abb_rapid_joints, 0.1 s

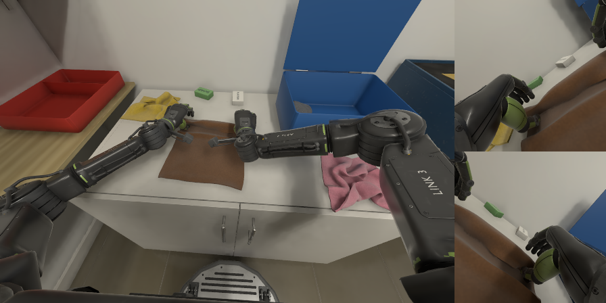R joints 88 16 -115 92 3 -70 112, 633 -16 37, 62 2 -78, 78 3 62, 34, tips 14 19 124, 21 69 126, 4 69 125, -13 69 122, -27 71 109. L joints 51 45 -61 93 1 -33 66, 658 189 36, 61 -13 -78, -76 17 -63, 34, tips 15 -20 124, 21 -69 125, 4 -69 125, -12 -69 122, -28 -71 109. Torso joints 298. Base. Head 3 49. Camera 101 5 484, 66 3 -75, 5 -100 0
T_ROB_R: MoveAbsJ [87.5,16.2,-115.2,91.6,3.3,-70.3,112.4], vmax, fine, tool0;
T_ROB_R: g_MoveTo 34.4;
T_ROB_R: Set_thumb [13.7,19.3,124.1];
T_ROB_R: Set_index [21.2,68.6,125.6];
T_ROB_R: Set_middle [3.6,68.7,125.3];
T_ROB_R: Set_ring [-12.7,69.1,122.0];
T_ROB_R: Set_little [-27.1,71.2,108.9];
T_ROB_L: MoveAbsJ [50.6,44.5,-61.4,93.5,0.6,-32.5,65.6], vmax, fine, tool0;
T_ROB_L: g_MoveTo 33.9;
T_ROB_L: Set_thumb [14.6,-19.8,124.0];
T_ROB_L: Set_index [21.0,-68.7,125.2];
T_ROB_L: Set_middle [4.0,-68.8,125.3];
T_ROB_L: Set_ring [-12.2,-69.4,121.6];
T_ROB_L: Set_little [-28.0,-71.4,109.4];
Set_torso [297.9];
Set_base [0.0,0.0,0.0];
Set_head [2.8,48.7];

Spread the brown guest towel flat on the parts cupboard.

T_ROB_R: MoveAbsJ [89.2,16.9,-115.5,95.0,4.5,-72.3,112.4], vmax, fine, tool0;
T_ROB_R: g_MoveTo 40.9;
T_ROB_R: Set_thumb [14.0,14.2,124.0];
T_ROB_R: Set_index [21.2,70.3,125.2];
T_ROB_R: Set_middle [3.6,70.3,125.2];
T_ROB_R: Set_ring [-12.7,70.8,122.0];
T_ROB_R: Set_little [-27.2,73.0,108.9];
T_ROB_L: MoveAbsJ [51.0,46.6,-61.4,97.0,2.1,-34.3,65.3], vmax, fine, tool0;
T_ROB_L: g_MoveTo 35.1;
T_ROB_L: Set_thumb [14.7,-21.0,124.0];
T_ROB_L: Set_index [21.0,-70.1,125.2];
T_ROB_L: Set_middle [4.0,-70.4,125.3];
T_ROB_L: Set_ring [-12.1,-69.8,121.6];
T_ROB_L: Set_little [-28.0,-72.9,109.4];
Set_torso [298.8];
Set_base [0.0,-0.1,0.0];
Set_head [2.7,48.7];
